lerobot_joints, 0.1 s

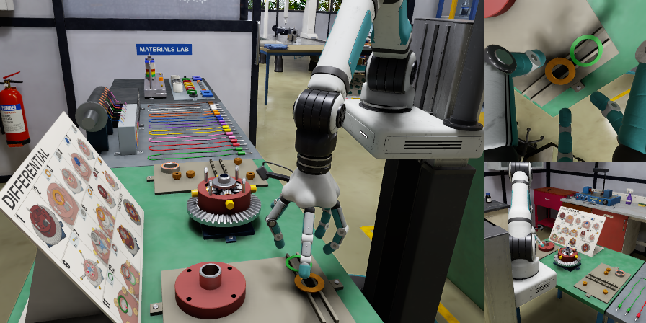R joints -54 37 98 0 45 -129, 384 452 98, 0 -1 -100, -100 -6 0, 73, tips 0 -49 147, 113 -37 129, 25 34 147, -25 34 147, -113 -37 129. Torso joints 693. Base. Camera 565 1079 513, -8 -92 -37, -100 8 2
{"j1.pos": -54.4, "j2.pos": 37.0, "j3.pos": 98.4, "j4.pos": -0.4, "j5.pos": 45.0, "j6.pos": -128.6, "grip.pos": 46, "thumb_x.pos": 0.0, "thumb_y.pos": -49.1, "thumb_z.pos": 147.2, "index_x.pos": 113.0, "index_y.pos": -36.8, "index_z.pos": 129.0, "middle_x.pos": 24.9, "middle_y.pos": 34.2, "middle_z.pos": 147.0, "ring_x.pos": -24.9, "ring_y.pos": 34.3, "ring_z.pos": 147.0, "little_x.pos": -112.6, "little_y.pos": -36.8, "little_z.pos": 129.1, "t1.pos": 693.3, "forward.pos": 0.0, "left.pos": 0.0, "turn_left.pos": 0.0}

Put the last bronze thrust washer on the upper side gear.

{"j1.pos": -55.9, "j2.pos": 41.9, "j3.pos": 96.8, "j4.pos": 0.2, "j5.pos": 41.2, "j6.pos": -131.1, "grip.pos": 42, "thumb_x.pos": 0.0, "thumb_y.pos": -47.1, "thumb_z.pos": 146.2, "index_x.pos": 113.0, "index_y.pos": -36.7, "index_z.pos": 129.0, "middle_x.pos": 22.9, "middle_y.pos": 31.2, "middle_z.pos": 146.0, "ring_x.pos": -22.9, "ring_y.pos": 31.3, "ring_z.pos": 146.0, "little_x.pos": -112.7, "little_y.pos": -36.9, "little_z.pos": 129.0, "t1.pos": 693.3, "forward.pos": -0.1, "left.pos": 0.2, "turn_left.pos": 0.0}
